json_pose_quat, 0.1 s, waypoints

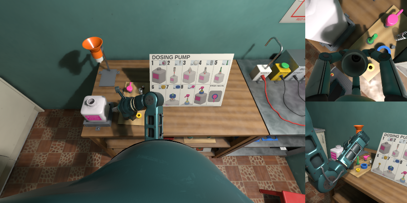R 430 202 93, 27 40 -88, 38 -88 -29, 37, tips 0 -27 152, 22 13 152, -25 14 151. Base. Head 8 58. Camera 98 10 747, 52 7 -85, 14 -99 0
{"arm": {"position": [0.430, 0.202, 0.093], "rotation": [0.180, -0.954, -0.167, -0.171], "gripper": 0.037, "thumb": [0.000, -0.027, 0.152], "index": [0.022, 0.013, 0.152], "middle": [-0.025, 0.014, 0.151]}, "base": [0.000, 0.000, 0.000], "head": [0.141, 1.014]}

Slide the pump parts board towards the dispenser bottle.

{"arm": {"position": [0.429, 0.216, 0.094], "rotation": [0.191, -0.949, -0.183, -0.172], "gripper": 0.021, "thumb": [0.001, -0.008, 0.144], "index": [0.002, -0.006, 0.138], "middle": [-0.011, 0.003, 0.146]}, "base": [-0.005, 0.000, -0.019], "head": [0.150, 1.000]}
